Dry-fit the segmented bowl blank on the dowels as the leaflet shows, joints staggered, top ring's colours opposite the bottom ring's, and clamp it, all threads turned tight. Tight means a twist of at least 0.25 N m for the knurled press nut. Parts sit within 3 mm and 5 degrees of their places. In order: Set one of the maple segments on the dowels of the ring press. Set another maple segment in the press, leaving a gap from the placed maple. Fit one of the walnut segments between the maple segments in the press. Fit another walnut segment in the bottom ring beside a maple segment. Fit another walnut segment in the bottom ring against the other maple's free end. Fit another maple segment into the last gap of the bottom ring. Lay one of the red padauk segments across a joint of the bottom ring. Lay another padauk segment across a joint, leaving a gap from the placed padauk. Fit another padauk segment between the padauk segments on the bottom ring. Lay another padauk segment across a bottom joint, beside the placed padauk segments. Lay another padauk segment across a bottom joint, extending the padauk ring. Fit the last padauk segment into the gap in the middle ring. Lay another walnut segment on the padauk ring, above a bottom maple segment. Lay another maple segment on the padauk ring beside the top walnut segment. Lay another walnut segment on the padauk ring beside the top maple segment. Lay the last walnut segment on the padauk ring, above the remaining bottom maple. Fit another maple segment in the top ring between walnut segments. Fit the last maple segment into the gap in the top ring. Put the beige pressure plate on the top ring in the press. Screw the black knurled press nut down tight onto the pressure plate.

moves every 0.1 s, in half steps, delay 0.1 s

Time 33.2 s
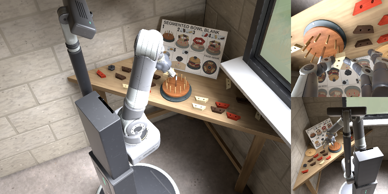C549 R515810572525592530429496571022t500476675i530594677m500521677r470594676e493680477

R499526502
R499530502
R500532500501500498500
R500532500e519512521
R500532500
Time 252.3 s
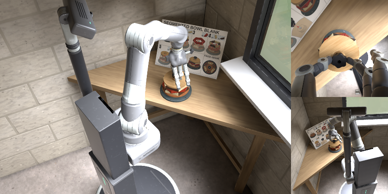C549 R528804563500600499533500406042t500466675i530600675m500531677r470605672e485683492

Rt500497500m500502500
Rt500495500i500503498m500505500r500502499
Rt500493500i500514491m500506500r500510493
Rt500496500i500515490r500513491
Ri500516489r500509493
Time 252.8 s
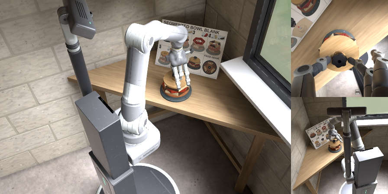C549 R528803563500600500533500406053t500461675i530603673m500537678r470609670e485683491

Ri500513490r500510492
Ri500510492r500507494
Rr500506495
R500500500500486500500i500503497
R500500500500450500500r500502498
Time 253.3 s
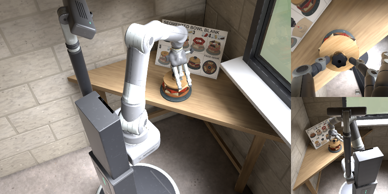C549 R528803563500600500533500406057t500459675i530623658m500539678r470623659e485683491

R500498500502416501500i500501499
R500498500502404501500
R501500498500402500500r500502498
R500500500500402500500
R499500502500404500500
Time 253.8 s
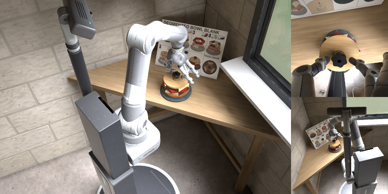C549 R528803563500600500588500453057t500459675i530625657m500540678r470622659e487683490

R500500500500404500500r500503497
R500500500500402500500
R502500501500404500500
R500500500500404500500
R500500500500404500500
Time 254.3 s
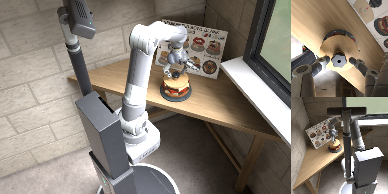C549 R528803563500600500590500543057t500459675i530625657m500540678r470622659e489683489

R500500500500404500500
R500500500500402500500
R500500500500416500500
R500500500500454500500
hold
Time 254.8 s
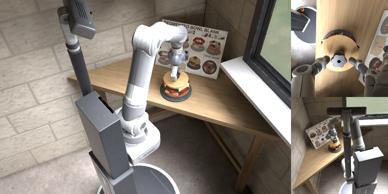C549 R528803564500600500521500598057t500459675i530625657m500540678r470622659e492683487

R500498500
hold
R500500500500500500500m500499500r500502498
Rt500508499i500497503m500487498r500501499
R500500500t500500501i500501500m500499500r500503497
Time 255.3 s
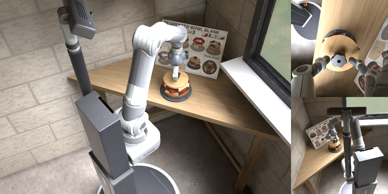C549 R528803564500600500515500599057t500459675i530624657m500539678r470622660e492683487

Rt500512498i500496503m500483496r500501499
Rt500503501i500501499m500498501r500504497
Rt500504500m500497501
Rt500507499i500503497m500490498r500502498
Rt500518495i500499500m500473491r500496503
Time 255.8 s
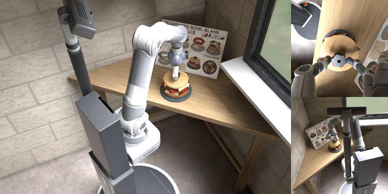C549 R528803564500600500516500599045t500464676i530621660m500532678r470623658e492683487

Rt500528490i500495504m500459481r500493506
Rt500528490i500494505r500492506
R500500500500510500500t500530489i500495504m500458481r500492506
R500498500500540500500i500496503r500492506
R500498500500566500500t500529490i500496502r500492505
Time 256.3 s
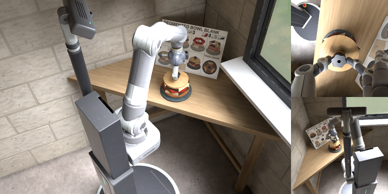C549 R528803564500600500523500597041t500466675i530612668m500529677r470614665e492683487

R500498500500574500500i500497502r500492505
R500498500500576500500r500492505
R500498500500576500500i500495503r500492505
R500498500500576500500i500496502r500492505
R500498500500576500500
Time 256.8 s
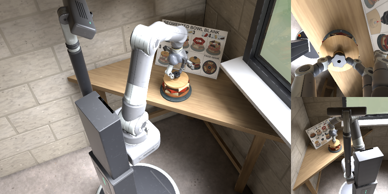C549 R528803563500600500581500559041t500466675i530606671m500530677r470602673e490683488

R500498500500572500500i500497501r500497501
R500498500499554502500i500495502
R500500500500484500500
Ri500494503r500497501
Ri500494503
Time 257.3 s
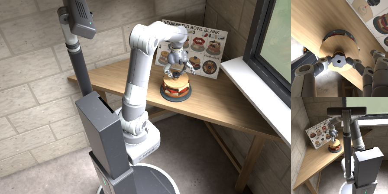C549 R528803563500600500593499535040t500466675i530600674m500529677r470598675e489683489

hold
R500500500500498500500
R500500500500506500500
R500500500499532502500
R500498500499556502500
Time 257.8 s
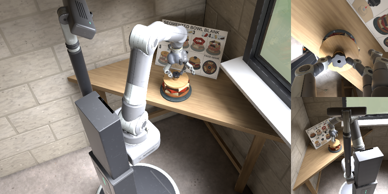C549 R528804563500600500596499529041t500466675i530595677m500529677r470595676e489683489

R500498500500566500500
R499500497500560500500
R500500500500536500500
hold
R500500500499508502500
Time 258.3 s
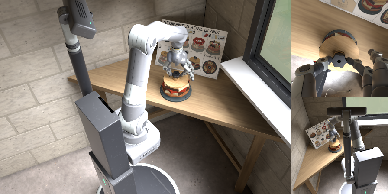C549 R528803563500600500599500488041t500465675i530594677m500530677r470595676e488683489

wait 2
R499498497t500519495m500471490
R499496497t500505499m500492498
R499496497t500499500m500501500
R499492497t500498500m500502500
R499476496t500497500m500502500
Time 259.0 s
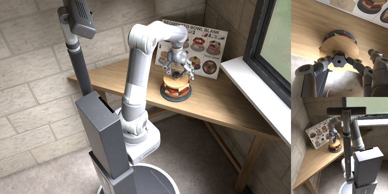C549 R528803564500600500599500486044t500464675i530594677m500532678r470595676e488683490

R499458496t500499500m500499500
R496440492t500493500i500507497m500507500r500507497
R492428487t500485500i500517491m500516500r500517491
R482426469t500477500i500519489m500524500r500520488
R475432454t500480500i500516490m500521500r500519487
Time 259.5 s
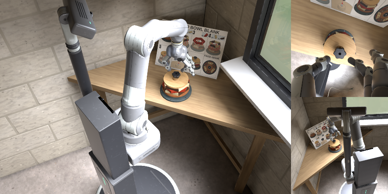C549 R527790562500600500599500485058t500458676i530601674m500539678r470601673e484680483

R468444442t500486500i500513490r500514489
R464456434i500511491r500510492
R464468434i500505495
R467476444i500506494
R475484459i500503497m500501500
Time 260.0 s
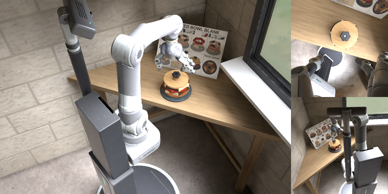C549 R519776546500600501599500485098t500438676i530619662m500560678r470623658e473676463

R486492472i500506495r500501499
R493498487
hold
R500500500i500503497
hold
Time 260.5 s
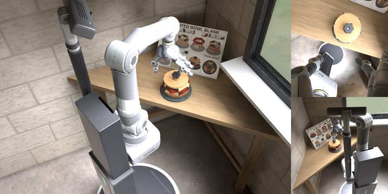C549 R515773539500600500599500485099t500438676i530623658m500560678r470624657e469676457

Ri500501499
Ri500503497
Ri500504496
hold
hold
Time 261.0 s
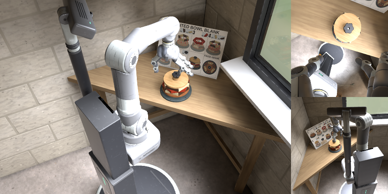C549 R515773539500600500599500485099t500438676i530622659m500560678r470624657e469676457

Ri500504496
hold
hold
hold
hold
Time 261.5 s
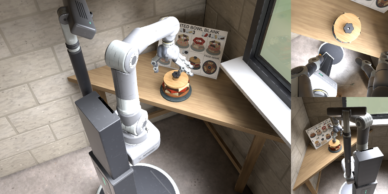C549 R515773539500600500599500485099t500438676i530622659m500560678r470624657e469676457

done
